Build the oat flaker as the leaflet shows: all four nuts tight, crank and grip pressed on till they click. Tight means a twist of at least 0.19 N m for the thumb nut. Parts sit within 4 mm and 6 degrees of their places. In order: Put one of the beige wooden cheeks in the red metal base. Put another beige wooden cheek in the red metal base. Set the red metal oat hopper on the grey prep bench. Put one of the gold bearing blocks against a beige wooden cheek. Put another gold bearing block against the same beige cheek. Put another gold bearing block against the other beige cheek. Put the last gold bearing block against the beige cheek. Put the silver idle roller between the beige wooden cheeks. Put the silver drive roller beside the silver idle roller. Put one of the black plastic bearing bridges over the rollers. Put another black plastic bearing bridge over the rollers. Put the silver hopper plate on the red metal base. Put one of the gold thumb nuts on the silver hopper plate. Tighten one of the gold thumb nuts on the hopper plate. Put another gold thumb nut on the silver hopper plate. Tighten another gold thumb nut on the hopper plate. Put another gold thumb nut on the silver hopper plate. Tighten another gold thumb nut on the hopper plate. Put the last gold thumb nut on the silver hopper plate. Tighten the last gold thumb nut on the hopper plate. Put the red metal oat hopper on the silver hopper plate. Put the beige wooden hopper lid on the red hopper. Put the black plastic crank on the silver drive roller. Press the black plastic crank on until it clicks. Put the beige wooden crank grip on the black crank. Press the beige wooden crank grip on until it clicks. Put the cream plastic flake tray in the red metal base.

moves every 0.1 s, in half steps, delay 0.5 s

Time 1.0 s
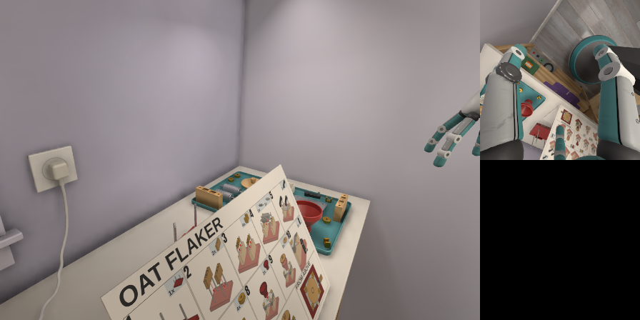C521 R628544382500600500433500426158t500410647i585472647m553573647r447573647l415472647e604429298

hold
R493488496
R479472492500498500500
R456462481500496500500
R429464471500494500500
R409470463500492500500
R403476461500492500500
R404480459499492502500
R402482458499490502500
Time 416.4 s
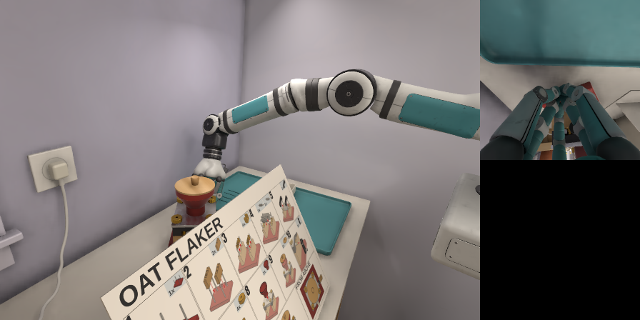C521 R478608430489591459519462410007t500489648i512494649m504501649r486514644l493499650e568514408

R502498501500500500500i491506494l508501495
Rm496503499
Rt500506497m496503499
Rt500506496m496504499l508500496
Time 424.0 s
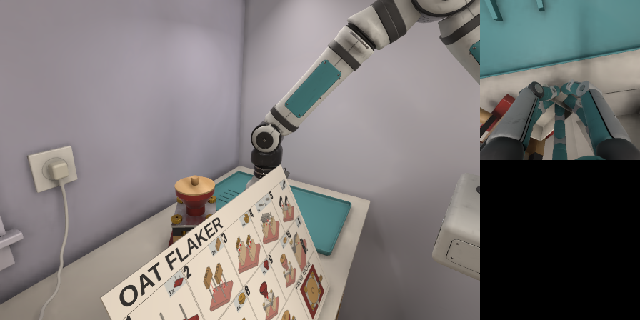C521 R520605404501600500491501400014t500486646i517494647m508512646r490513646l484495646e586468383

R494498498
R492498498
R494498500
R494498505
R496498507
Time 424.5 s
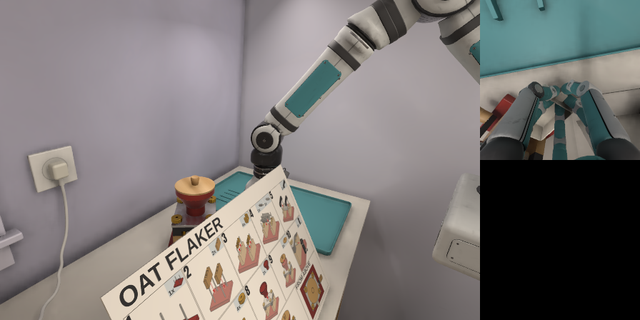C521 R520606404501600501490501400014t500486646i517494647m508512646r490513646l484495646e586468383

R496498505
R495496503
R494496500
R492498498r512490492
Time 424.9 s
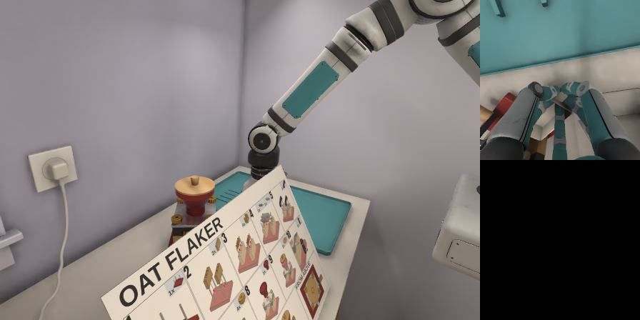C521 R518606404501600501491501400014t500486646i517494647m508512646r490513646l484495646e585469383

R493498494500502500500
R496498493500504500500
R496498493499506502500
R494498492499506502500t500513493i480506489m492484490l517501491
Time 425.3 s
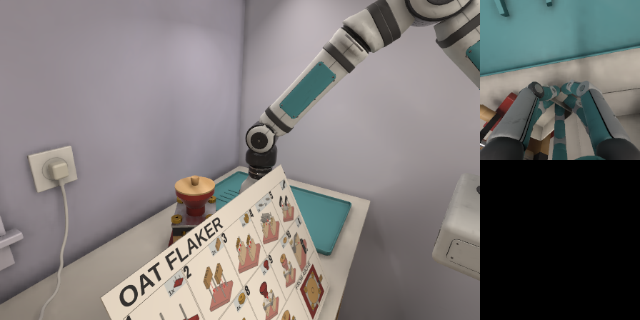C521 R517606405501600501490501400014t500486646i517494647m508512646r490513646l484495646e584470383

R494496492500506500500
R494496492500506500500
R493498494500506500500
R493498494500506500500
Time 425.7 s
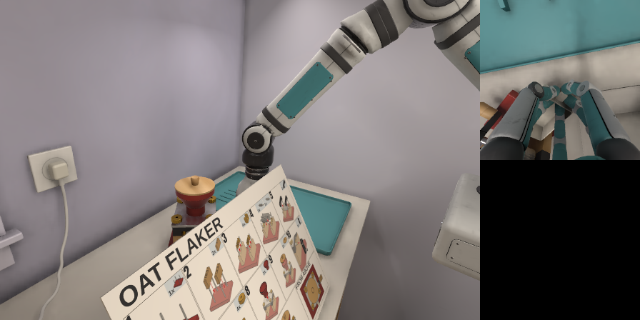C521 R515606404501600501489501401014t500487646i517494647m508512646r490514646l484495646e583470383

R493498494499506502500
R493498494499506502500
R492498493500504500500
R491498495500504500500
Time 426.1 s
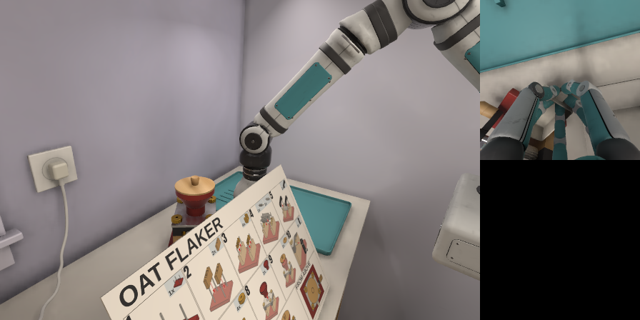C521 R513606402501600501484501401014t500487646i517494647m509512646r490514646l484495646e582471382

R492500498
R492500500t500513492i480506488m491484489r512491492l516500491
R492498500
R490498497
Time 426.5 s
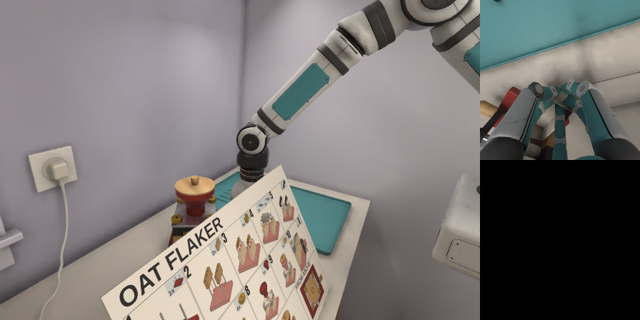C521 R511606400501600501480501402014t500487646i517494647m509512646r490514646l484495646e581472381

R492500498
R492500500
R490498499
R490498499
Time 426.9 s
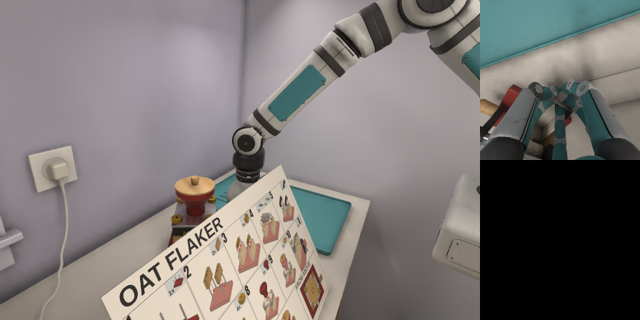C521 R508606400501600501478501402014t500487646i517494647m509512646r490514646l484495646e580473381

R492500500
R494500500t500508495i487504493m494490493r507494495l510499495
R496498499t500501499i498501499m499498499r501499499l502500499
Rt500499500i501500500m500501500r500501500l499500500
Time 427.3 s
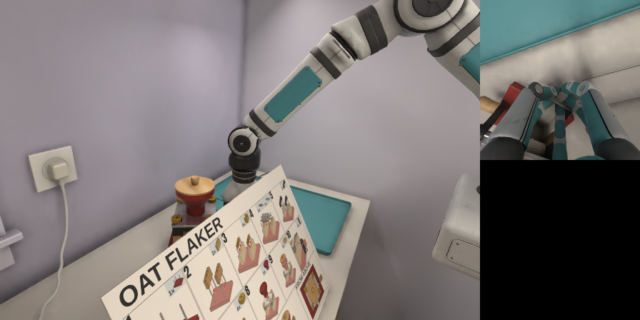C521 R506606400501600501478501402014t500487646i517494647m509512646r490514646l484495646e579475381

Rm501501500r500501500
hold
Rt500499500i501500500r500501500l499499500
Rt500496499i504499499m502503499r498504499l496498499
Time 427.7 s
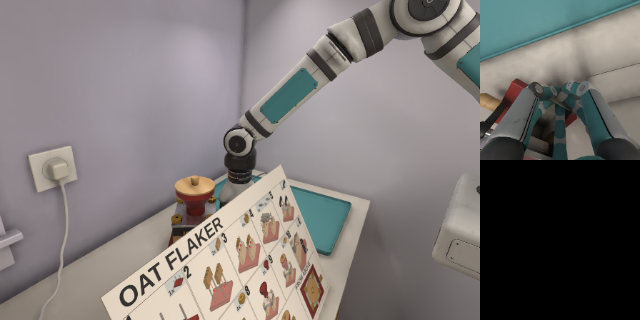C521 R504607400501600501478501402015t500486646i517494647m509512646r490514646l484495646e578476381

Rt500490500i507498499m505507500r495507500l492496500
Rt500492500i505498499r496506500l494497500
Ri502499500m503504501r498503501l497499501
hold
Rl499500501
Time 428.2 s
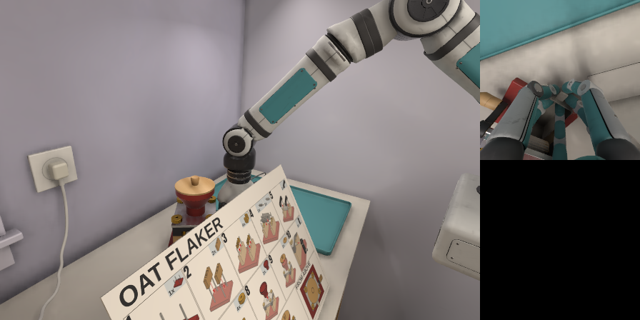C521 R504607400501600501478501402020t500483646i520494647m510514646r488516646l481494646e578476381

Rr500501501
hold
Rl499499500
Rr500502500
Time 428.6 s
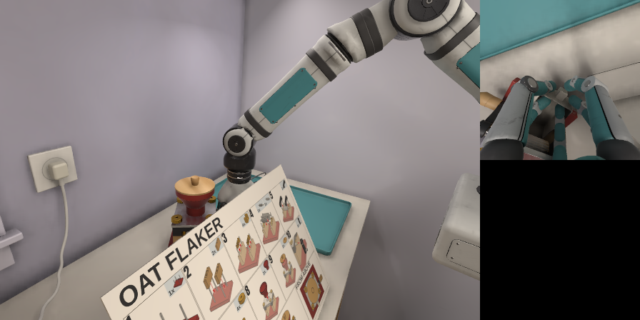C521 R504607400500600501478501402034t500475646i524492647m515520647r485520646l476493647e578476381

hold
hold
Rl499499501
R502500501
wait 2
R504478499499500502500l499498501
R507456498496504505500l498498500
R523452494491514518500r500500501l500500499
R541464489483524528500r501498500l501501499
R547482489480528532500r501498500
R542496491479526529500
R531508494483520522500
R522510496487514517500
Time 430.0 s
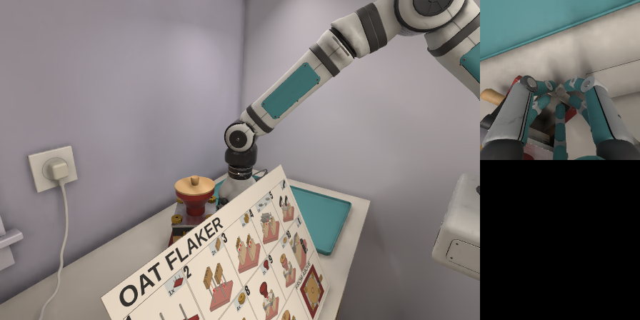C521 R504601399497600499476498403034t500475646i524492647m515520647r485522647l475491647e583470381

R514510496490510512500
R509508496491508510500
R507510496491506508500
R507512498491506508500
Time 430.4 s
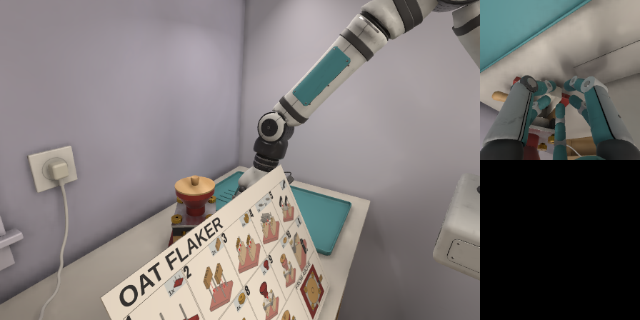C521 R512598397474596488461478411033t500475646i524492647m515520647r486520647l476492646e593462383

R504512499493508508500
R504512499493508508500
R504514499491506508500
R502516501491506510500
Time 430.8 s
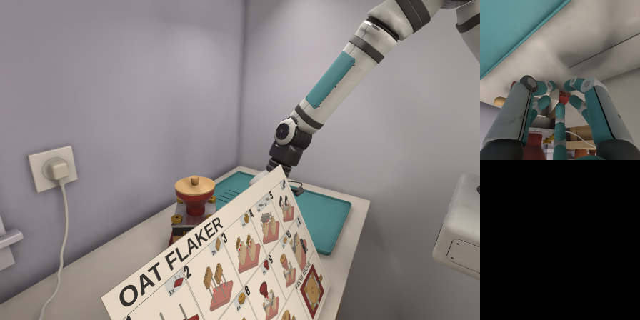C521 R515601396464592483456468416033t500475646i524492647m515520647r486520647l476492646e594462384

R500516500491508510500
R498516499493506508500
R494514498494504505500
R488508499
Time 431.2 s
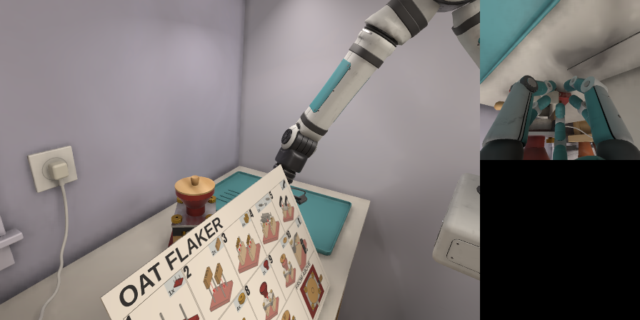C521 R515604395459589481454462420033t500475646i524492647m515520647r486520647l476492646e593463387

R484504499
R482500499
R478496498
R474496497
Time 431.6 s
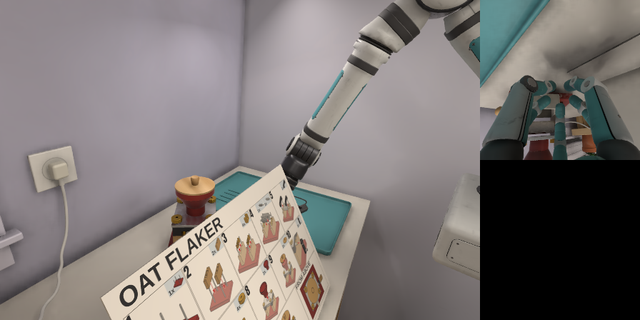C521 R514608395453585478453454424033t500475646i524492647m515520647r486520647l476492646e590466389

R470498497
R470498497
R470498497
R473498498
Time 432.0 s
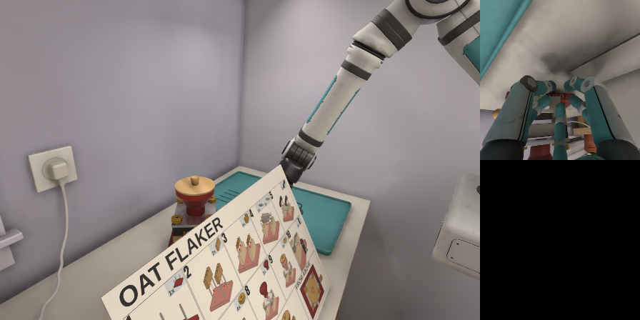C521 R510609395453585477453453425033t500475646i524492647m515520647r486520647l476492646e588468389

R484498497
hold
hold
Rl497502502
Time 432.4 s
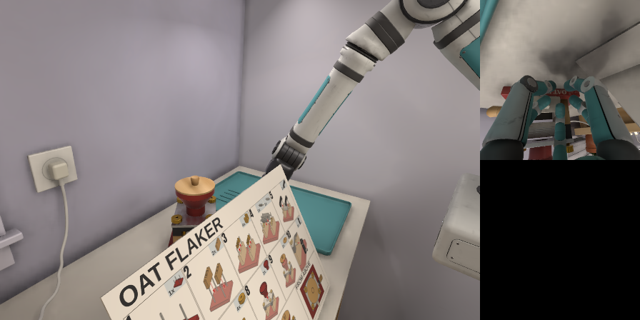C521 R502609394453585477453454425033t500475646i524492647m515520647r486520647l476492646e585471388

R504496501l496502502
R518486503l496503502
R532472505498500499500l496503502
R531454507500500494500l499500501
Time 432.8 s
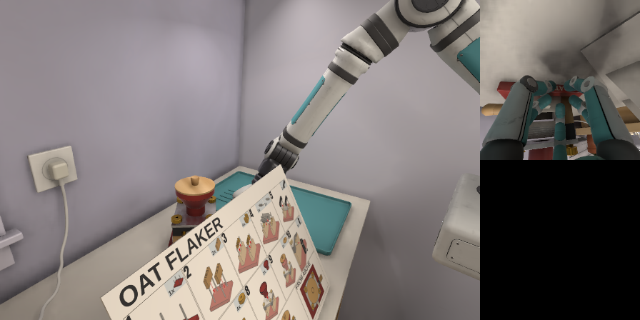C521 R500609394453585477453454425033t500475646i524492647m515520647r486520647l479491645e584471388

R520440510503500488500l501499500
R514434510506502485500
R510432509507502483500l501499499
R509432511504500485500
R509434511502498486500
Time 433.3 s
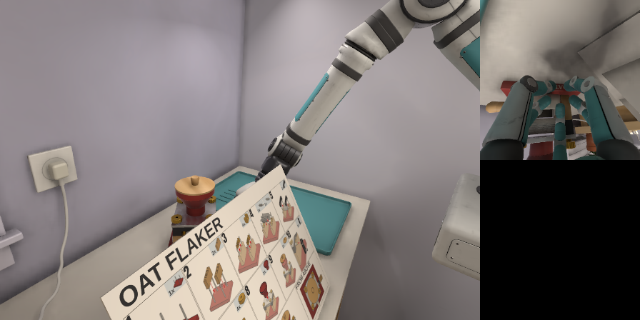C521 R505604395454586477452454425033t500475646i524492647m515520647r486520647l475494648e589467387

R510434509502498486500
R508434507504498487500t500498500i501500500m501502500r499501500l498500500
R507432506506498487500t500495500i505499500m503504500r497504500l495499500
R509432505508498486500t500492500i508498500m505507500r495507500l492498500
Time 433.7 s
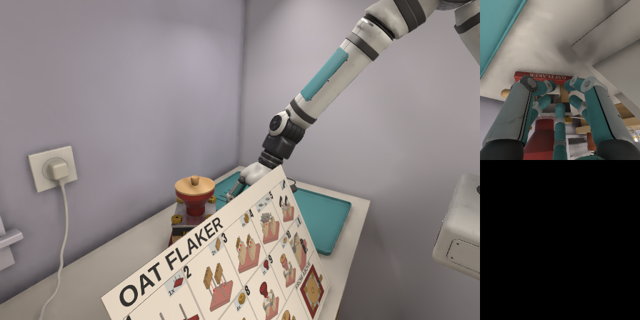C521 R506591397462591481447462424033t500475646i524492647m515520647r486520647l477492647e597460383

R507432504510498486500t500490500i510497500m506509500r493509500l490497500
R507434504508498486500t500489500i511496500m507510500r493509500l489496500
R506434502508498488500t500488500i512496500m507510500r493510500l488496500
R505434497508498488500t500491500i510497500m506508500r494508500l490497500
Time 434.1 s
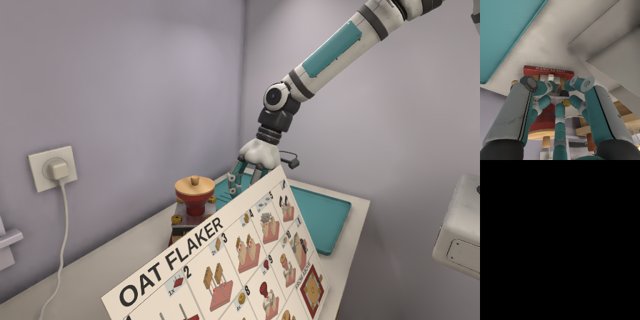C521 R508578399472594483445469423035t500474646i524492647m515520647r486521647l476492647e603456381

R504432493508498486500i506498500l494498500
R503432490508500486500
R500434485508500486500
R501436482508502486500
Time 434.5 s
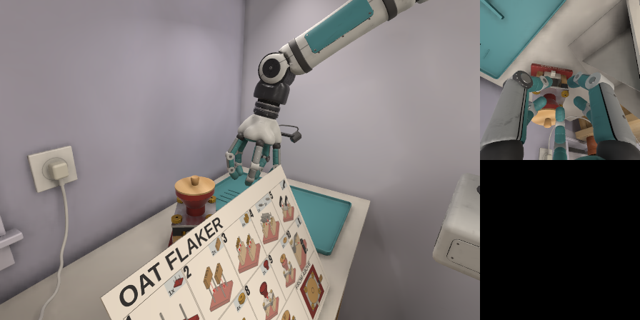C521 R510562400483598489443481420062t500461646i537488647m523531647r478531647l463488647e607453378

R501446482507502490500
R500458485506502493500
R500476492504500495500
R502490499501500498500
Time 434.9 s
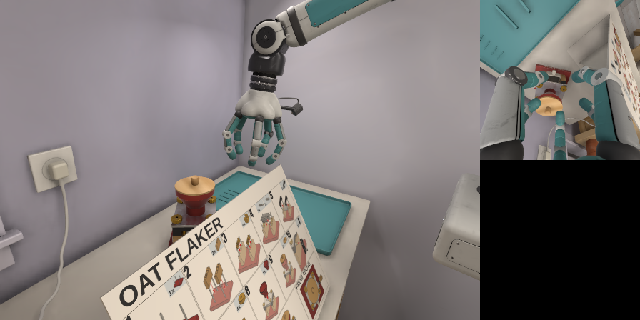C521 R510549398492600495442491419074t500455647i542486647m526536647r474536647l458486647e608452375

hold
hold
hold
hold
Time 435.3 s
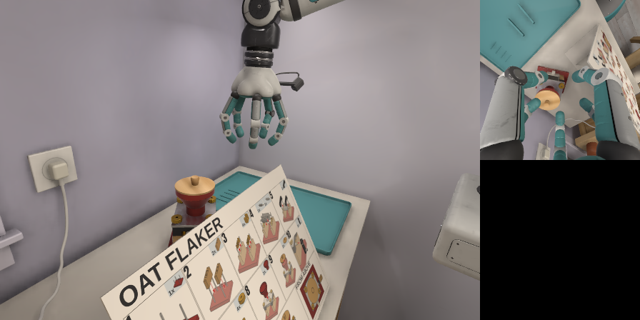C521 R510539395499600500441500419074t500455647i543486647m527536647r474537647l457486647e607452373

hold
hold
hold
hold
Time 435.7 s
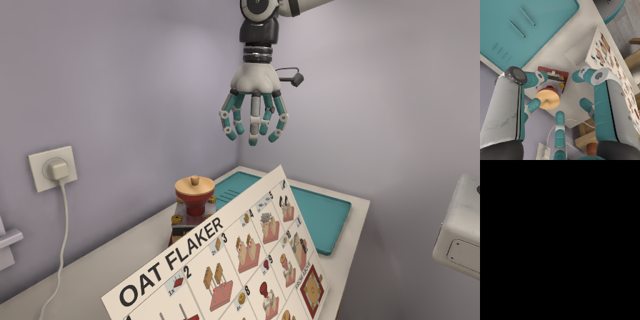C521 R510539395499600500441500419074t500455647i543486647m527536647r474537647l457486647e607452373

hold
hold
hold
hold
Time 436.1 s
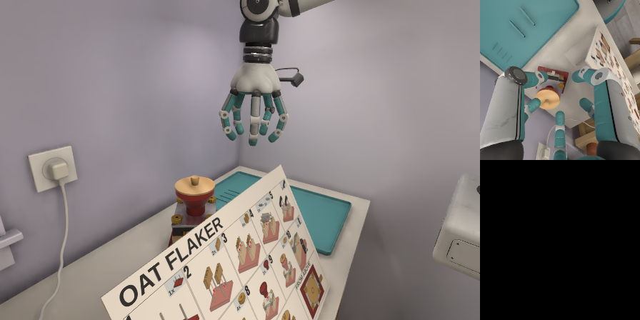C521 R510539395499600500441500419074t500455646i543486647m527536647r474537647l457486647e607452373

hold
hold
hold
hold
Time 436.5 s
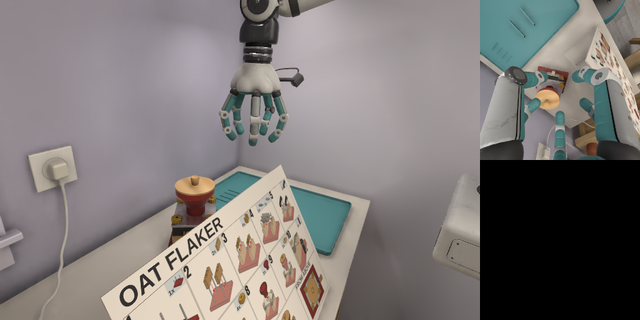C521 R510539395499600500441500419074t500455647i543486647m527536647r474537647l457486647e607452373

done
